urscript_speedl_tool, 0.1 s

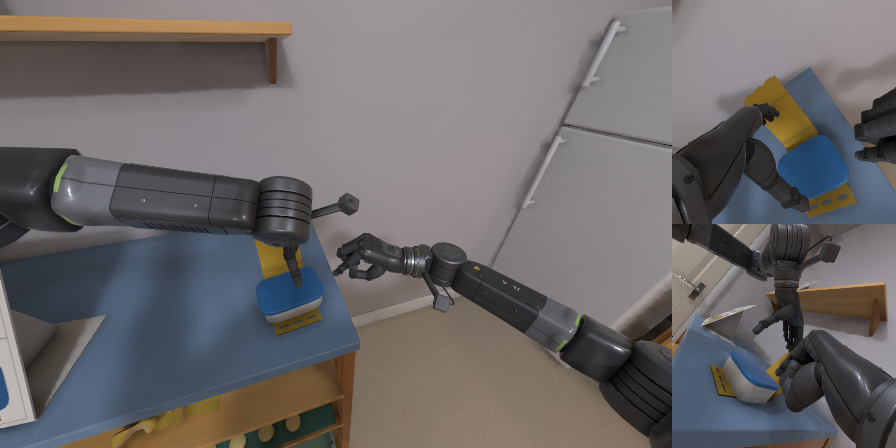R 0 374 365, -82 56 8, -56 -83 5, 0, tips 21 44 80, 18 47 124, 6 44 74, -10 40 67, -22 39 60. L -103 336 369, -5 99 10, 41 11 -91, 96, tips 15 26 115, 21 -119 116, 4 -120 117, -13 -120 113, -27 -114 95. Base. Head 5 28. Camera 1324, -1 57 82, 100 1 0

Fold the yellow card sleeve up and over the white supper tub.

speedl(in_tool([0.000, 0.000, 0.000, 0.00, 0.00, 0.00]), a=5) # right
rq_move(255) # right
set_thumb([0.000, 0.000, 0.000]) # right
set_index([0.000, 0.000, 0.000]) # right
set_middle([0.000, 0.000, 0.000]) # right
set_ring([0.000, 0.000, 0.000]) # right
set_little([0.000, 0.000, 0.000]) # right
speedl(in_tool([0.005, 0.059, 0.110, 0.14, -0.06, -0.04]), a=5) # left
rq_move(0) # left
set_thumb([0.000, 0.000, 0.000]) # left
set_index([0.000, 0.000, 0.000]) # left
set_middle([0.000, 0.000, 0.000]) # left
set_ring([0.000, 0.000, 0.000]) # left
set_little([0.000, 0.000, 0.000]) # left
set_base([0.000, 0.000, 0.00])
set_head([0.00, 0.00])
